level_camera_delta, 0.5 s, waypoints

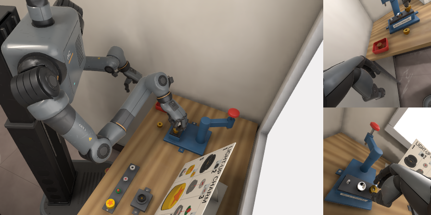R 116 833 724, 1 100 0, 77 0 -64, 22, tips 16 27 123, 25 67 124, 6 65 124, -14 42 56. L -90 888 994, -10 99 -1, -99 -11 -7, 40, tips 17 -18 123, 26 -75 124, 6 -75 125, -13 -40 67. Base. Camera 932, 5 71 70, 100 -6 0

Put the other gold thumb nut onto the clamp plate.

R460499540499399500516t500492500i500508500m500510500r500498510 L500500500500500500501t500500500i500500500r500500499
